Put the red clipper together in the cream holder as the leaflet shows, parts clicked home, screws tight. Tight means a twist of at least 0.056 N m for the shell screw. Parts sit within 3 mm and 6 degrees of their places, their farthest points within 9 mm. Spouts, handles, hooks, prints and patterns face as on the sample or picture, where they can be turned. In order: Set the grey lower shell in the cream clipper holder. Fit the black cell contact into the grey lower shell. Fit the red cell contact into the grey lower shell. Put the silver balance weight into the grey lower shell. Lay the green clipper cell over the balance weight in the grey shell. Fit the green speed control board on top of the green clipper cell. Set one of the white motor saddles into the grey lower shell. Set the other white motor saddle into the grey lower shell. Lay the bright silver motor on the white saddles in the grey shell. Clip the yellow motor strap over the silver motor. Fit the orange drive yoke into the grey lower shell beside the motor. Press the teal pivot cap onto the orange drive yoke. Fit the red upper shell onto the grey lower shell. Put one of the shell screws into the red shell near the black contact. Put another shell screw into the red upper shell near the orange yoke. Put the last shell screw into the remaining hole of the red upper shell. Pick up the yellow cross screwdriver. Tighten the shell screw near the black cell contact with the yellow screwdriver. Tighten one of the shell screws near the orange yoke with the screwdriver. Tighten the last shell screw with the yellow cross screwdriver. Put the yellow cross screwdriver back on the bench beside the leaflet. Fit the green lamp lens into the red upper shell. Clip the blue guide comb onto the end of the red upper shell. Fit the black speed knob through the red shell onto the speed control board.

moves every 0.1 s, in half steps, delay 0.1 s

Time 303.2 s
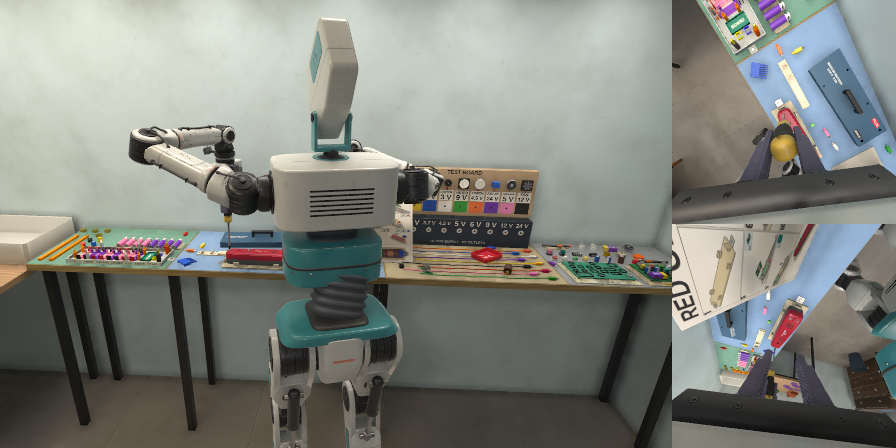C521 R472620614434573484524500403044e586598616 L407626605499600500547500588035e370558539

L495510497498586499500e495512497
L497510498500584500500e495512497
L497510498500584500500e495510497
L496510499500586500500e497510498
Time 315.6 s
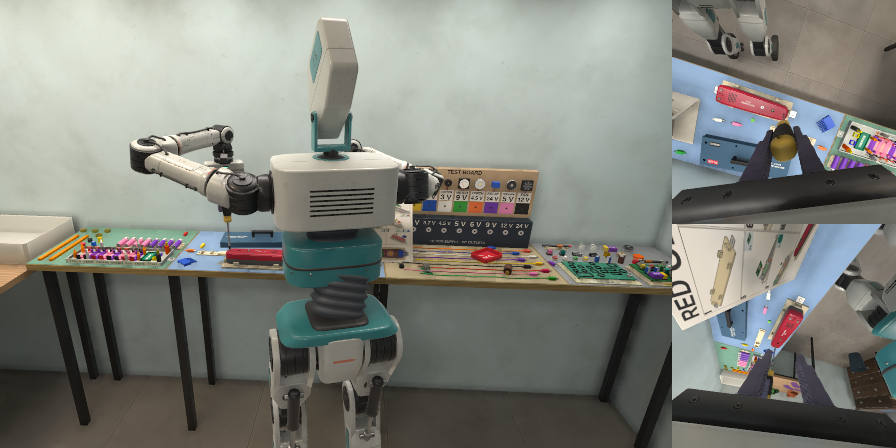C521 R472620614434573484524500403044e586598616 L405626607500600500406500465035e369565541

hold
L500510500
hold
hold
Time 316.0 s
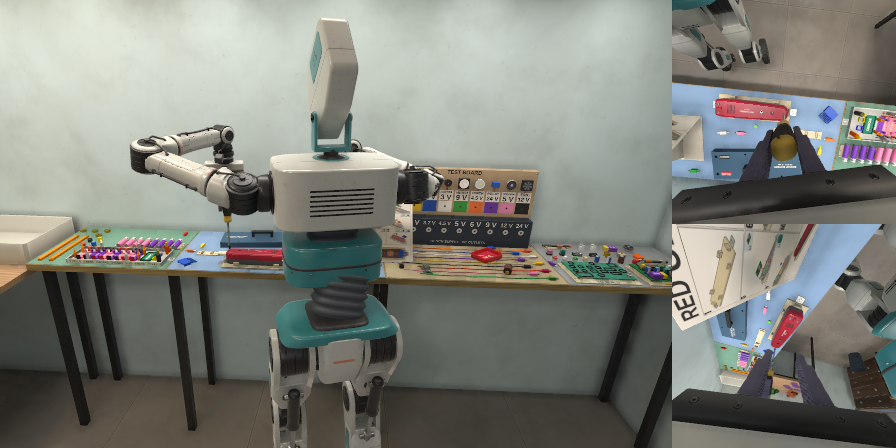C521 R472620614434573484524500403044e586598616 L405626607499600500402499478035e369565542

L500502500498496499500
L500494500498488499500
L501482498500490500500
L503474499500490500500
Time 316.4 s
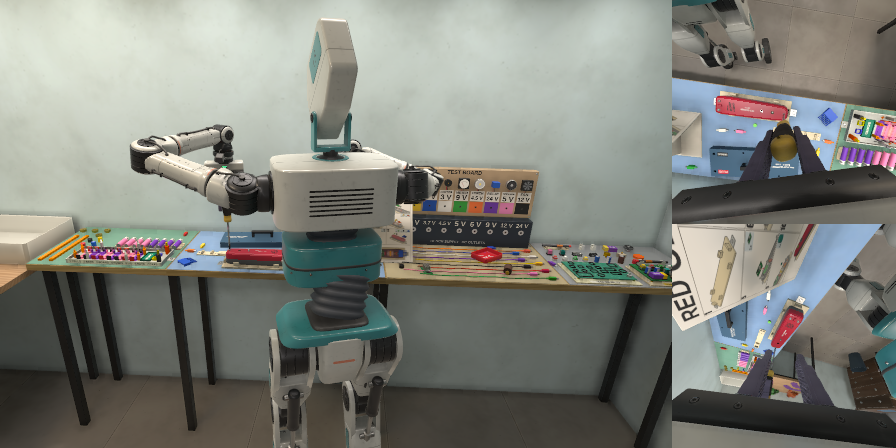C521 R471620615434573484524500403044e586598616 L405625607500600499404500473035e369565542

L507482500500456500500
L512492501500418500500e503488502
L520496499500400500500e507484504
L532496499500398500500e509482508
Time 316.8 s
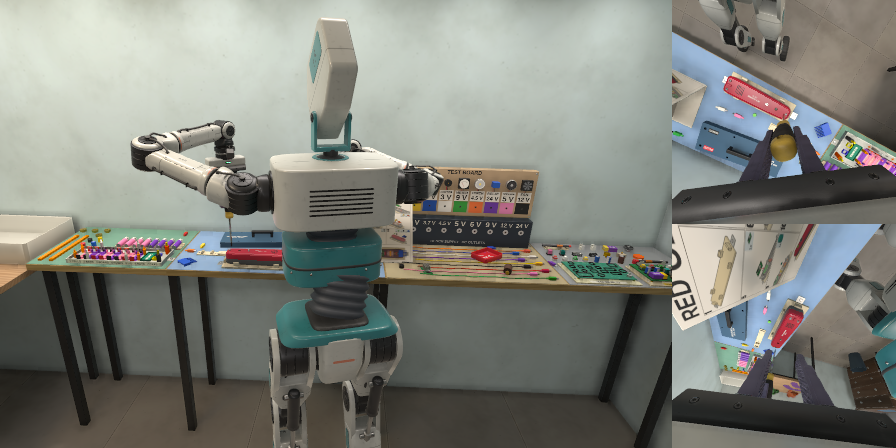C521 R471620615434573484524500403044e586598616 L407622607500600499424500435035e370563542

L540498501500398500500e512482515
L547496502500398500500e514480519
L553498499500398500500e518478524
L559498498500396500500e521474526
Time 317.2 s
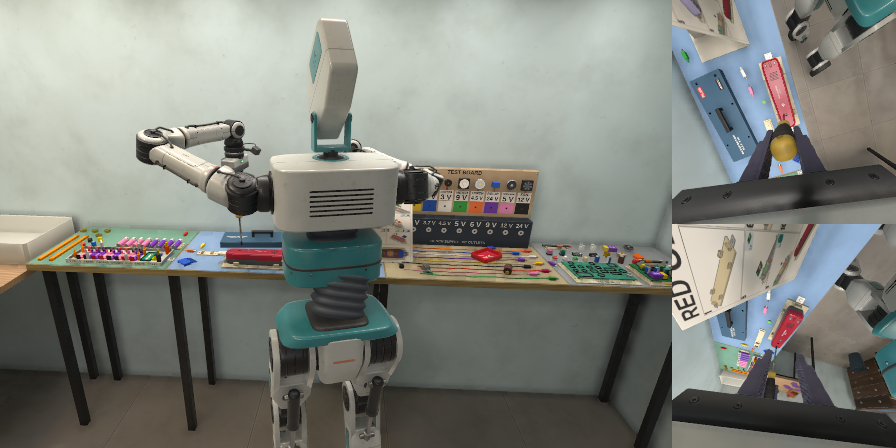C521 R471620615434573484524500403044e586598616 L416622607500600500491500400035e372559545

L563498499500396500500e524472528
L565498500500398500500e529470529
L565498500500398500500e533468529
L566498498500396500500e536468529
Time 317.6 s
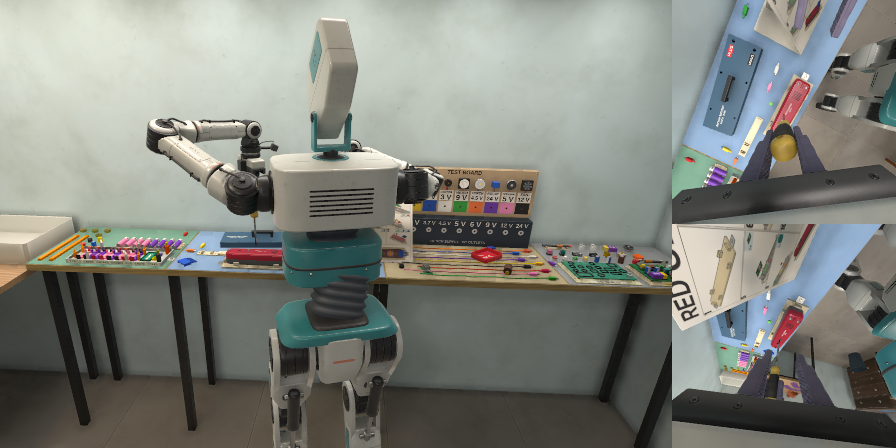C521 R471620614434573484524500403044e586598616 L430621607499600500564500423035e378552552

L566500498501396498500e537468527
L563500499501396498500e540466527
L558500500499396497500e542464523
L555502501498398499500e543466519
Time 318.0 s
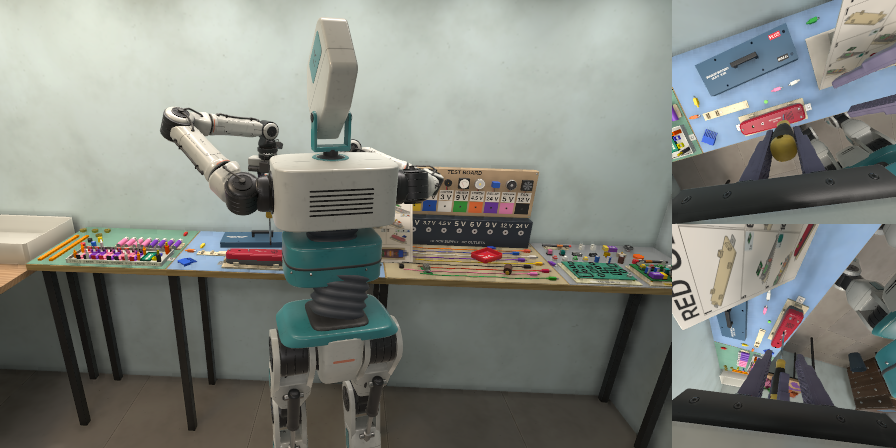C521 R471620614434573484524500403044e586598616 L445622607499600500600501492035e387545558

L548502501500398500500e543468514
L540500501500396500500e540466508
L532500499500396500500e537466503
L522502500500402500500e532470499
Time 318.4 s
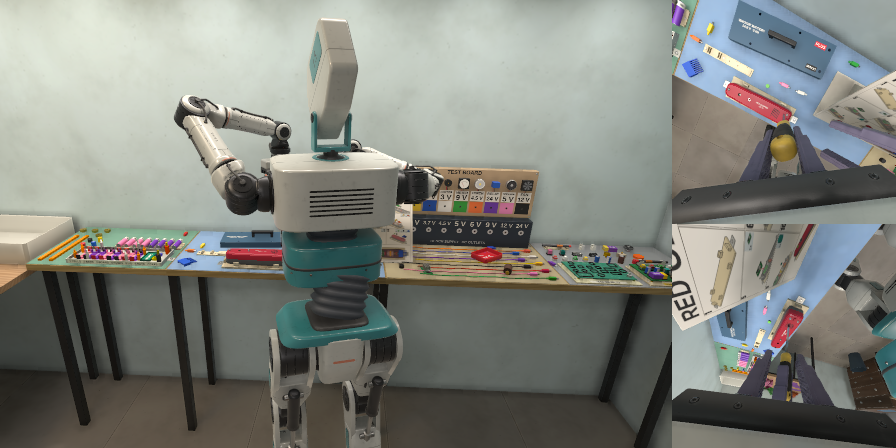C521 R471620614434573484524500403044e586598616 L455622607500600499576501565035e397537562

L512502501503424499500
L504500501503450499500
L501502498500474500500
L501504498
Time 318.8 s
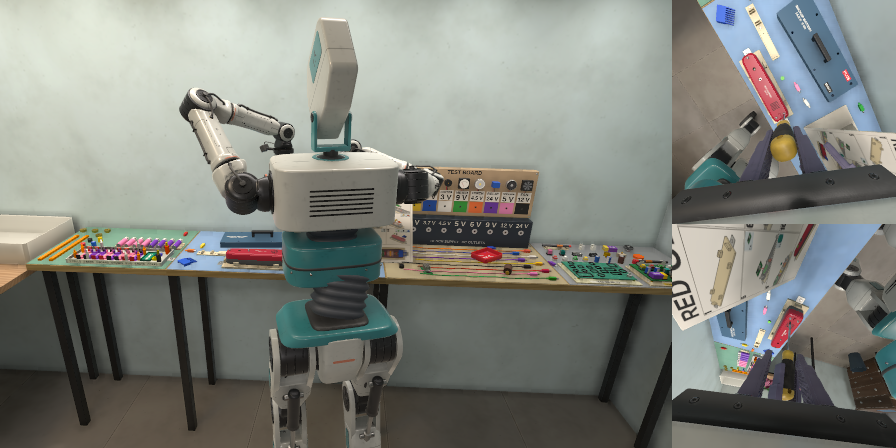C521 R471620614434573484524500403044e586598616 L457623607500600500535500594035e402532561

hold
hold
L500500500
hold
L500500500
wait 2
R507498500
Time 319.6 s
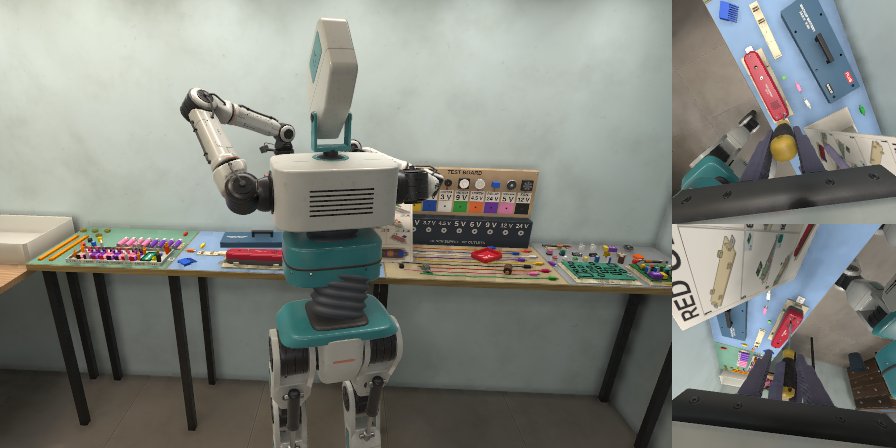C521 R471620614434573484524500403044e586598616 L457623607500600500534500594035e402532562

R519494501
R533490498
R538488497
R534488499
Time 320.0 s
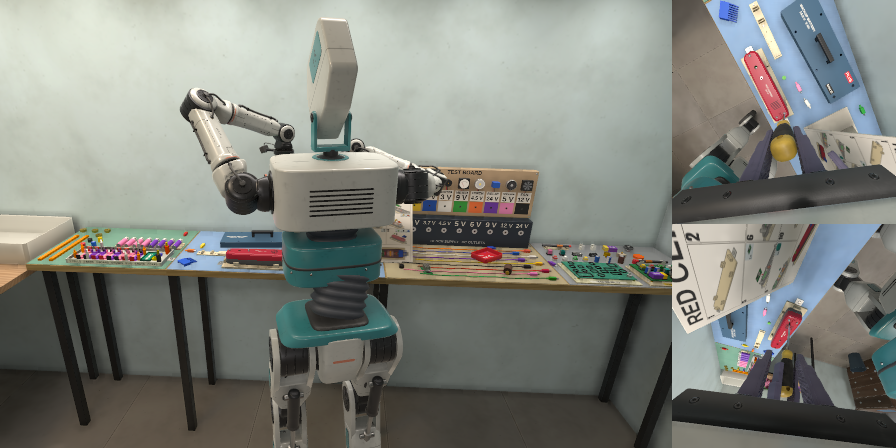C521 R475619614434573484524500403044e589598615 L457623607500600500534500594035e402532562

R524492499
hold
R503500499
hold
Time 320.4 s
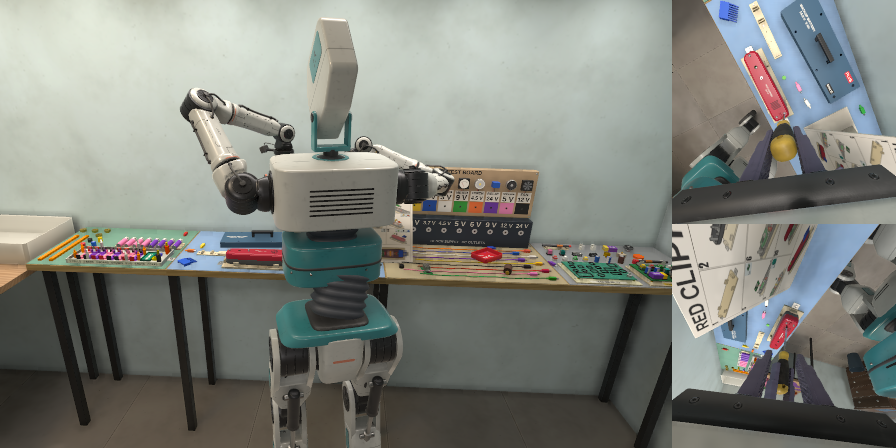C521 R481617614434573484524500403044e594597613 L457623607500600500534500594035e402532562

hold
L501504503
L499508504
L501510503
L502508501
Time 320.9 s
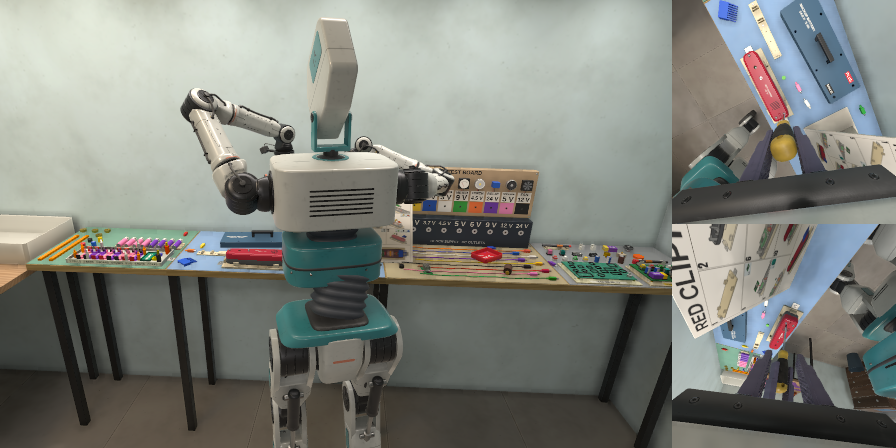C521 R481617614434573484524500403044e594597613 L457624607500600500534500594035e402532562

L500508500
L500510500500506500500
L498512499500534500500
L497512498500564500500e484520506
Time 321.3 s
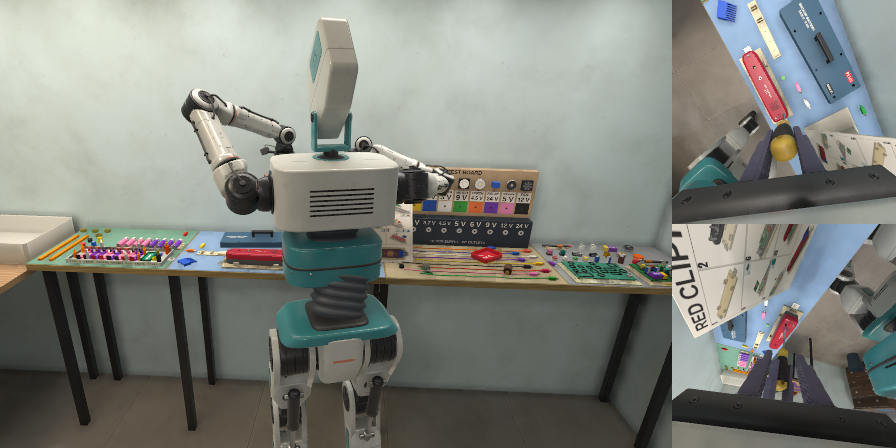C521 R481617614434573484524500403044e594597613 L457625607500600500535500594035e402533563

R499500502 L495512497501578498500e482522505
L495512497500580500500e481524507
L496512499500580500500e482526509
L494512501498580499500e480528508
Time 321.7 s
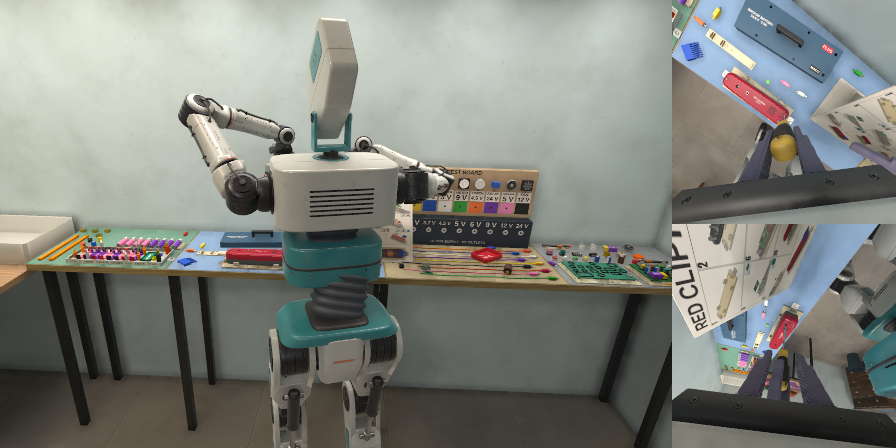C521 R481617614434573484524500403044e594597613 L457625607500600500578500562035e399537564

L494512501500580500500e483526508
L496512499500582500500e484526506
L494512501500582500500e484524506
L494512501500580500500e485522504
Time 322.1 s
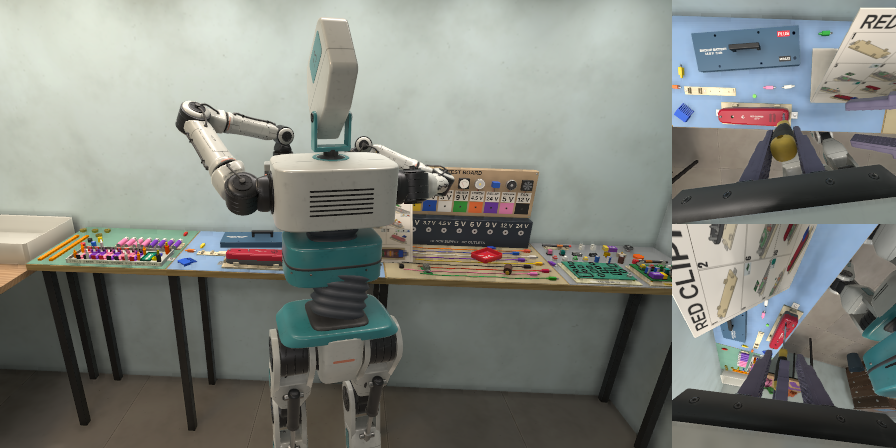C521 R481617614434573484524500403044e594597613 L456625607500600500600500507035e396542565

L494512501500580500500e487524506
L493512503500582500500e487526506
L495512504500582500500e488524507
L495512504500580500500e490522508
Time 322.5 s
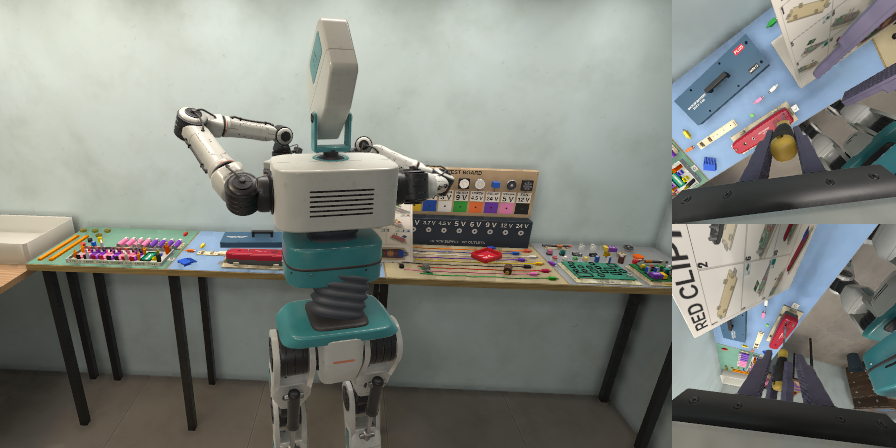C521 R481617614434573484524500403044e594597613 L455625607500600500589500455035e393546566

L497512505500580500500e491520506
L497512505500580500500e493520507
L497512505500580500500e493522507
L497512505501582498500e494522506
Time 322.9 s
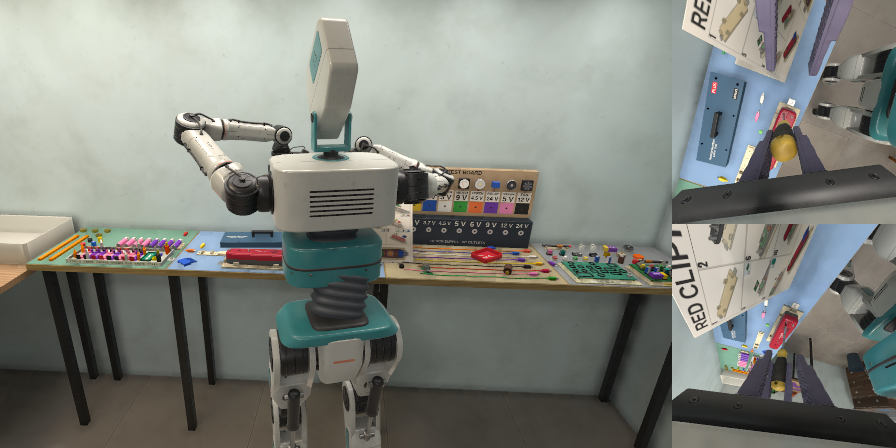C521 R481617614434573484524500403044e594597613 L455625607500600499548500412035e392550568

L499512504503582499500e494520506
L499512504502580501500e496520507
L501512506500580500500e497520508
L501512506500580500500e496520507
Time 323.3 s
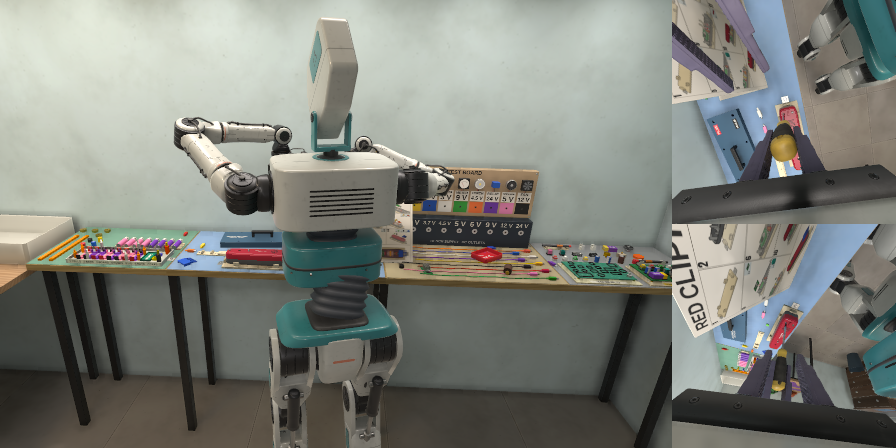C521 R481617614434573484524500403044e594597613 L455625608500600500481500402035e391554569

L502510504501580498500e496520507
L502510504501582498500e497516505
L502510504501582498500
L503510502500580500500
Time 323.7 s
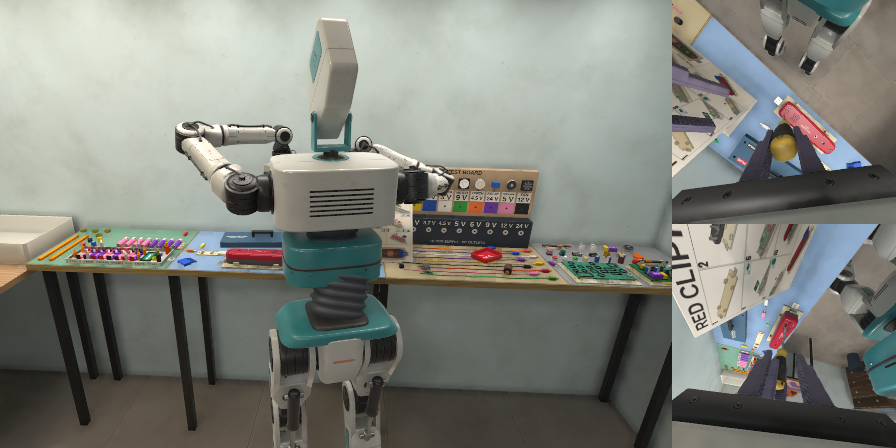C521 R481617614434573484524500403044e594597613 L455626609500600499428499430035e391557571

L503510502500580500500
L503510502501582498500e498514503
L502510501501580498500e498514503
L503510499501574498500e498514503
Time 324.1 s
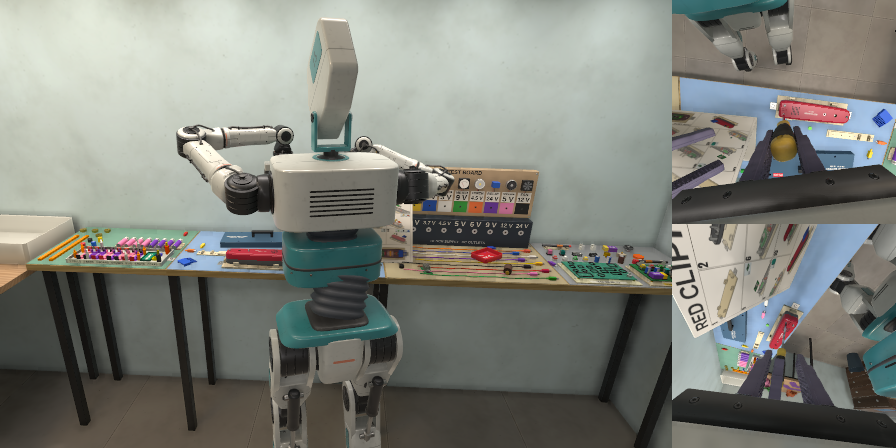C521 R481617614434573484524500403044e594597613 L456626609500600499401499484035e391560572

L502510501500548500500
hold
hold
hold
